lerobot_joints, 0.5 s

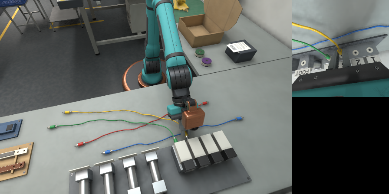R joints -12 1 109 8 30 -12, 774 164 50, 61 20 -77, -31 95 0, 12. Camera 1035 35 625, -60 -6 -80, -7 100 -3
{"j1.pos": -11.7, "j2.pos": 1.2, "j3.pos": 109.2, "j4.pos": 8.0, "j5.pos": 30.1, "j6.pos": -11.6, "grip.pos": 11}

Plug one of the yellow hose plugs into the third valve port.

{"j1.pos": -12.0, "j2.pos": 3.2, "j3.pos": 107.0, "j4.pos": 7.6, "j5.pos": 30.3, "j6.pos": -11.1, "grip.pos": 0}
